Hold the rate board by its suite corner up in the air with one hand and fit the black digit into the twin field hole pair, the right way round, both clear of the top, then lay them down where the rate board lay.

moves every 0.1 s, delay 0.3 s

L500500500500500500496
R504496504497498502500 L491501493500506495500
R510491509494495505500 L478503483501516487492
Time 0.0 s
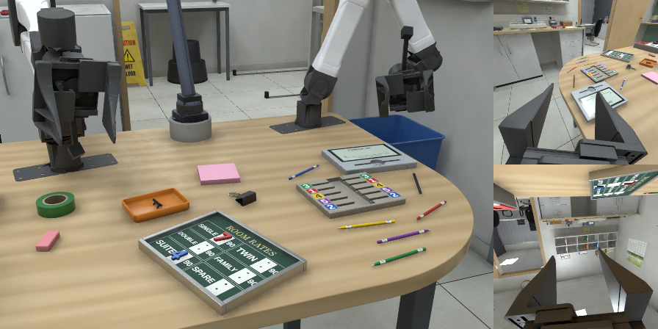C523 R442566420549525416585507552075 L584566512478519404403510524075

R515488513491493508500 L468504475501523479500
R516488515489492509497 L464505473501526476496
R515489514489492509500 L464506472500527476500
R513491513489492510500 L465506472499527477496
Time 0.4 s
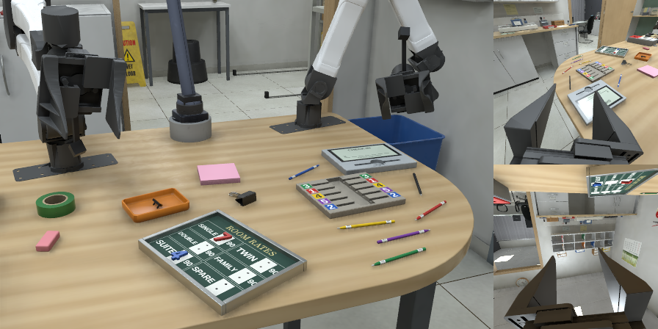C523 R445564422551522417583513555075 L580567508468522408408519536067

R512492513489493510500 L465506471498527477500
R512493512489493510500 L465505471497527477496
R512494512488492509500 L465505471496527476500
R512493512488492509497 L465506471495527477496
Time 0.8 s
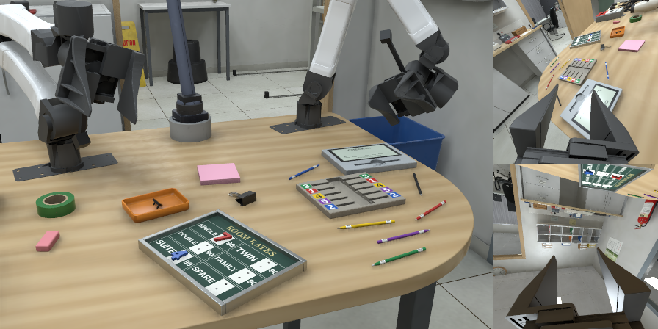C523 R451559427559517421573530561072 L566569497447535423436544563059

R512493512488492509500 L465506471494526478500
R512492511488493509500 L466505471493526478496
R511494511488493509500 L466504471492526478500
R511495510488492508500 L466504471491526479496
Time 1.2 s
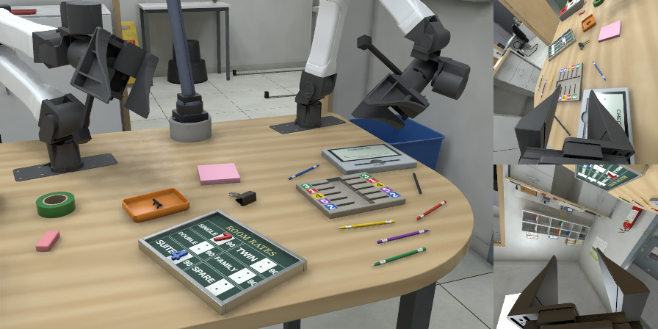C523 R456557432566513426562547563069 L553571487435549442478561576051

R510496510488492508500 L465506470491527479500
R509497509488492508497 L465506470489527479496
R509498509488492509500 L465506470488527479500
R509498509488492509500 L466506470487527480496
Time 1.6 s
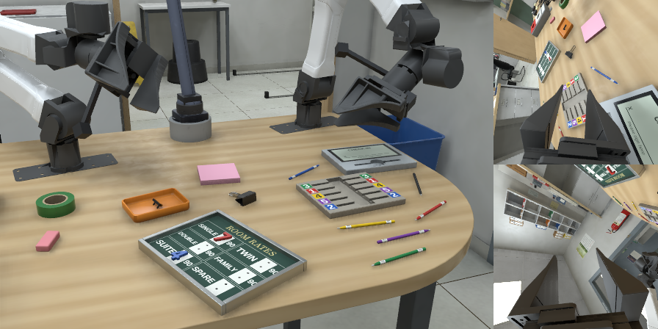C523 R460555437572510432549563561069 L540572476433562459522569568043

R509497509488492508500 L466506469486527481500
R509498509488492508500 L466505469485527482496
R509500510488492509500 L465505469484527482500
R508500510488491509500 L465505469484526483500
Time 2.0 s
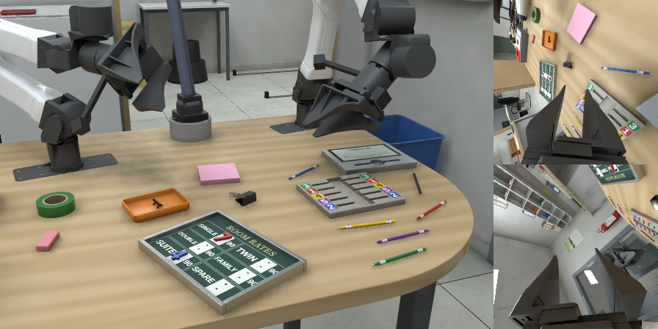C523 R464555440578509438534576555066 L526574464439574471561567543035

R508500510488491508497 L465506469484526483500
R508500510488491508497 L465506468483527484500
R508501509489491509500 L464506468482527485500
R508501509489491509500 L463506467481527485500
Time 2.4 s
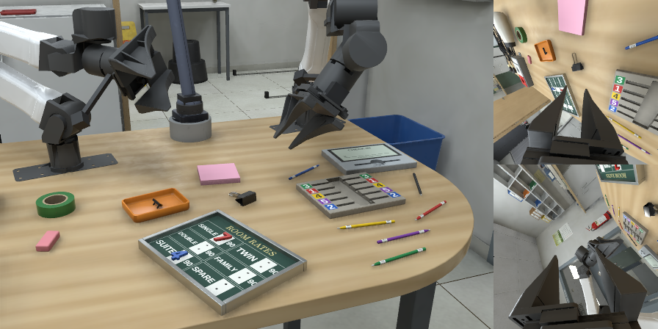C523 R467555444583510446519587546065 L513576452447581475583556504031

R508503510489491509500 L464507468480526486500
R508503510488491509500 L465507469481524488500
R507503510488491509500 L466507469481523489500
R507503510489491509500 L466508468481522490500
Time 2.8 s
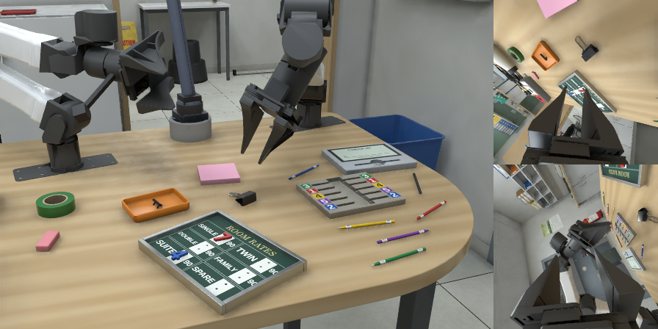C523 R469555447588512454505594534063 L499577440454584472586535463031

R507503510489491509500 L471511473483519491500
R508503509489491510500 L477516478486515494500
R506502507491493508500 L486515486491509496500
L493509492495505498500
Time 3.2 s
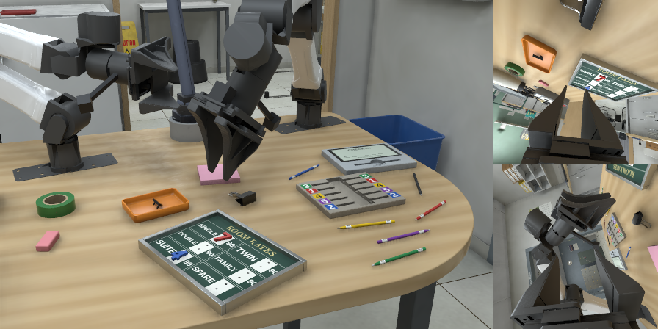C523 R472556451591515462492598519063 L487580428456583465574511433031

hold
R501500501
hold
hold
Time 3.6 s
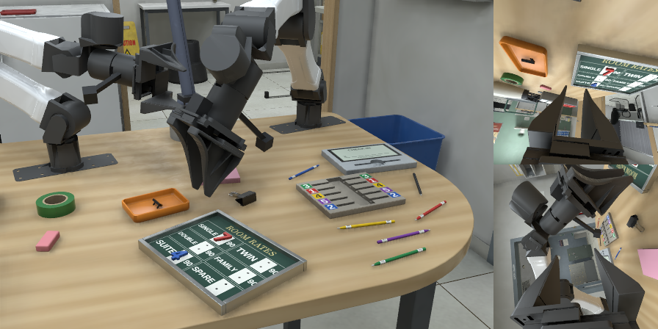C523 R474557453592519467483598509063 L482584424455581461566500425031

L501512501501498499500
L501522504502496498500
L501526505503496498500
L500523504502497498500
L500517501
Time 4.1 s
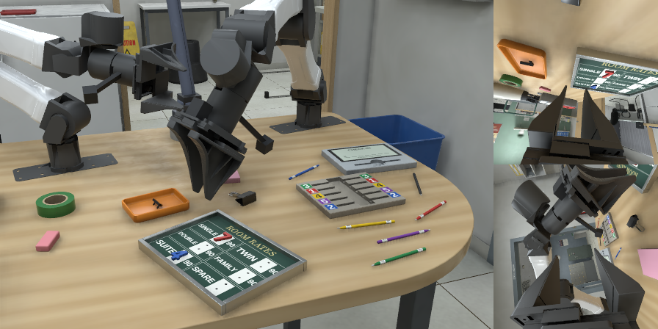C523 R474556453592519467483598509063 L482587425456582462567501425031

L501515501500499499497
L500510500500499500497
L500506500
hold
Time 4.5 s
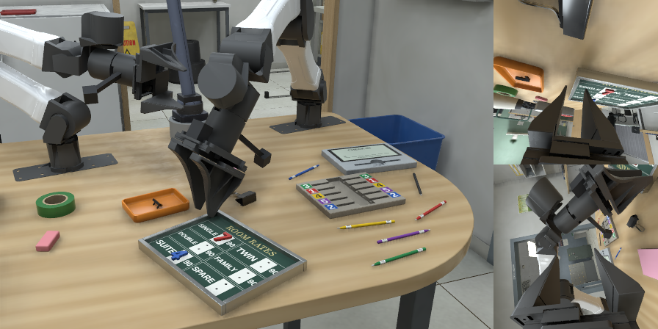C523 R474556453592519467483598509063 L482594426459583462569501427030

L500502500
L500502500500500500487
hold
hold
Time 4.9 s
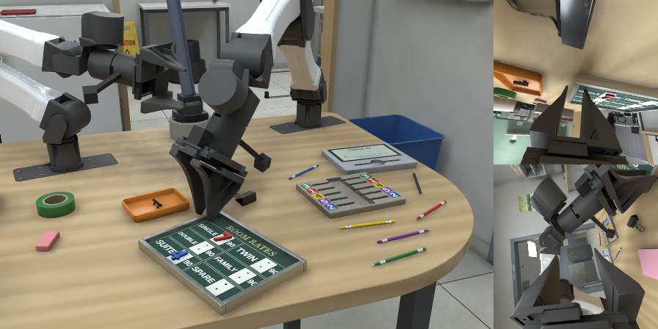C523 R474556453592519467483598509063 L482596426459583462569501428028

L500502501500500500485
hold
hold
hold
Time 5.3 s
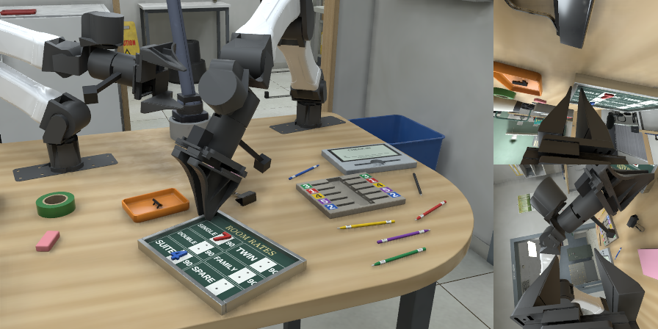C523 R474556453592519467483598509063 L482596426459583462569501428007

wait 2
R501501501 L500495501
R501502502 L501488502
L504482506
R501502501499499501500 L506477509500499501500
R501502500 L507475512499500502500
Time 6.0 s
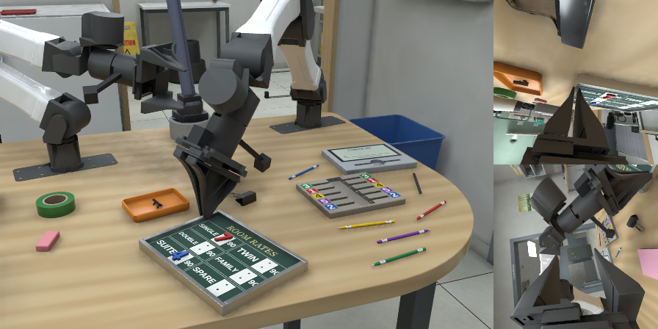C523 R474557453592519467482598509063 L482595426459583462569501428006

R502502500 L508475513498500503500
R502501500500499501500 L510476517498500504500
R502501501 L512476519498500504500
R502501502499499501500 L514477522498500505500
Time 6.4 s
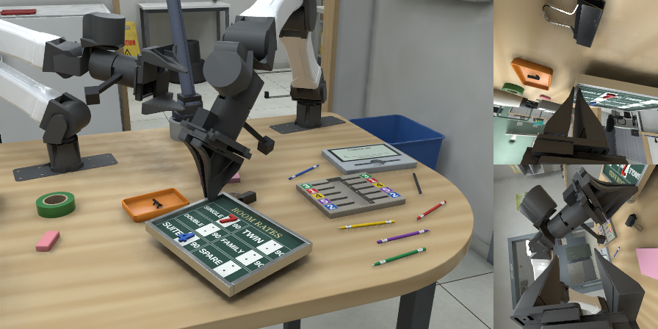C523 R474557453592520467481598508063 L485589431459584464570503428006

R502502501499499501500 L515477524498500506500
R503503501499499502500 L515478527498500507500
R503503501 L515479529497500507500
R503503501499499502500 L515480531498500507500
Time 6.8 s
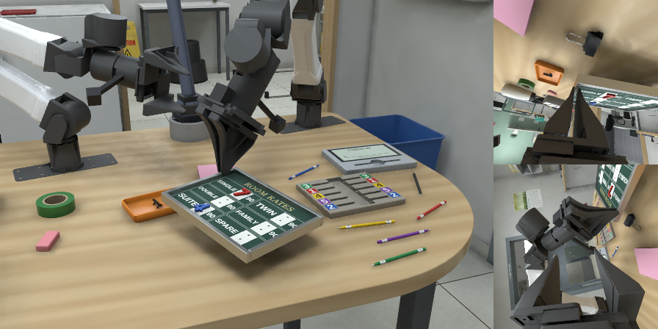C523 R475558454592522468480598508063 L490582441456583465570508429006

R504503501 L515480531498501508500
R504503502499499501500 L514481532498501509500
R504503502499499502500 L514482533498501509500
R503504501499499502500 L512482533498500508500
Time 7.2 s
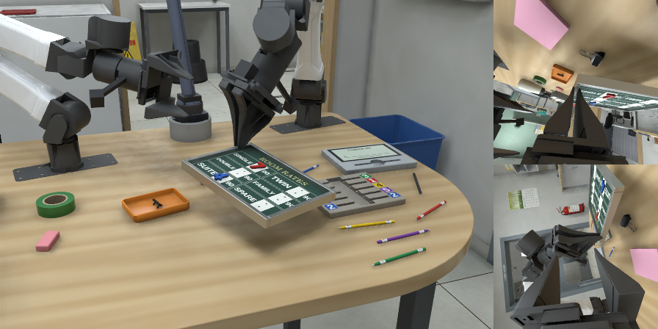C523 R476560454592525469477597508063 L497576454450580466570514430006

R503503501499499502500 L510482530498501507500
L506486519498501505500
R501499500499499500500
R501498500 L499495499
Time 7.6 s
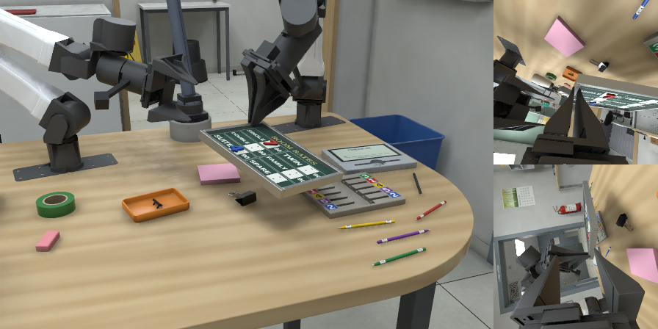C523 R477562454591527470474596507063 L502571467443575467569522431006

hold
hold
hold
R506505497503500500503
R512512493507500501500
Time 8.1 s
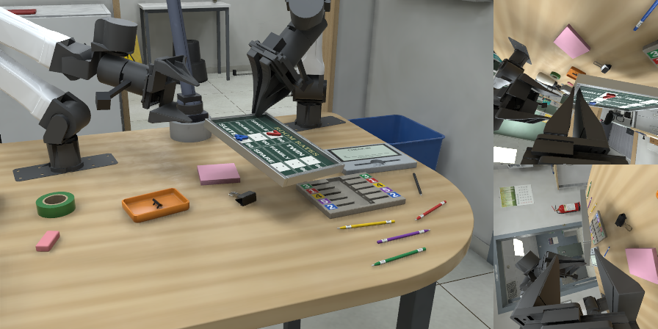C523 R477562455591528470473596506063 L504568472441573467568525431006

R517513491508501500495
R520514490507501500488
R524511490505500499500
R526511491503499499492
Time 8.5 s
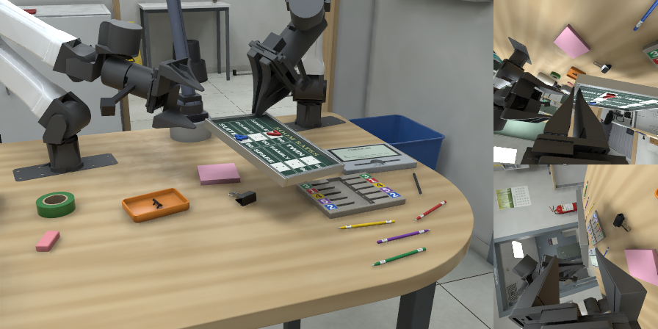C523 R480566453591531471472595512064 L504568472440573467568525431006

R525510492
R522510493500499499488
R517507496
R512505497
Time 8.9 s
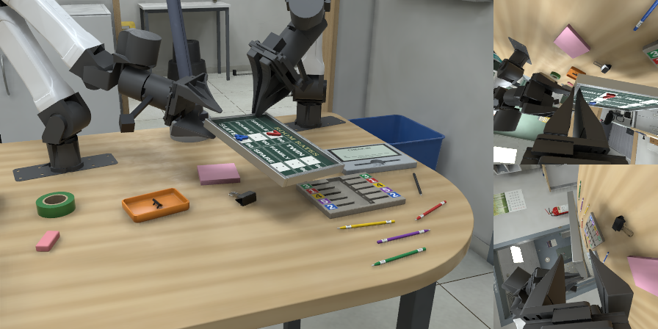C523 R488571449590533472471594517046 L504568472440573467568525431006

R508501499
hold
R502498500500500499500
R502498500500500499483
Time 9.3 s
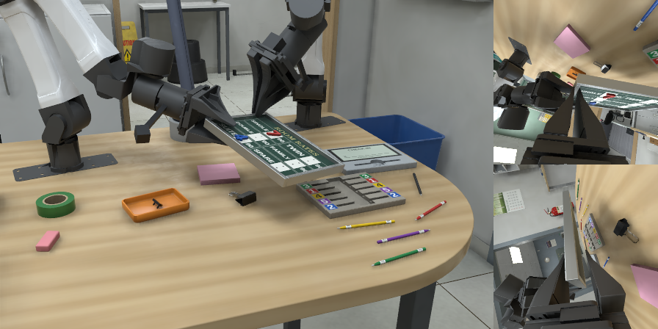C523 R494574447590533472471594517034 L504568472440573467568525431006

hold
hold
hold
R500500500500500499483
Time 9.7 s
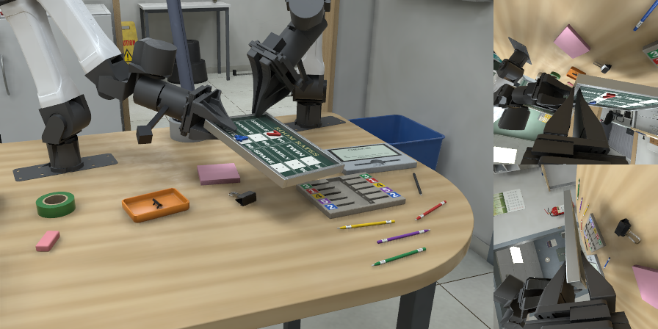C523 R494574447591532472472594517017 L504568472441574468568525431006

hold
hold
hold
L498496497497501502510
